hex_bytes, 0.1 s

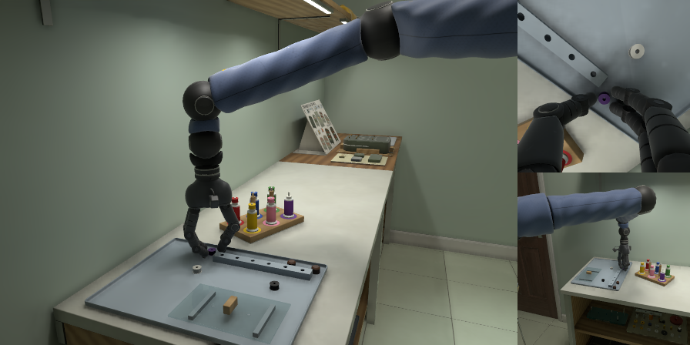R -120 424 879, 2 100 1, -97 2 -23, 22, tips 0 -23 177, 15 21 178, -15 21 178. Base. Camera 450, 0 26 97, 100 1 0

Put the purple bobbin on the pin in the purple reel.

800800800800800800DD880082F7FA8007E47FE8007E57FF800800800
